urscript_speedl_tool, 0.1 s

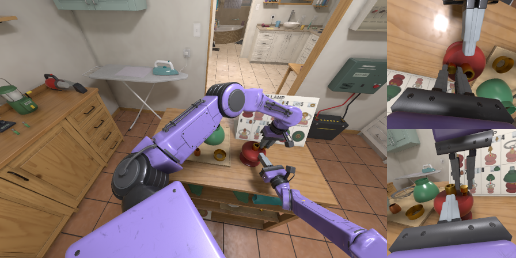R 341 577 369, -17 8 98, 99 0 17, 0. L 370 558 425, -5 100 4, -100 -5 4, 21. Base. Head 57 46. Camera 687, 0 72 70, 100 0 0

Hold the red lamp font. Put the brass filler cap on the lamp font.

speedl(in_tool([0.000, 0.000, 0.000, 0.00, 0.00, 0.00]), a=5) # right
rq_move(254) # right
speedl(in_tool([0.003, -0.001, 0.018, 0.00, 0.00, 0.00]), a=5) # left
rq_move(255) # left
set_base([0.000, 0.000, 0.00])
set_head([0.00, 0.00])
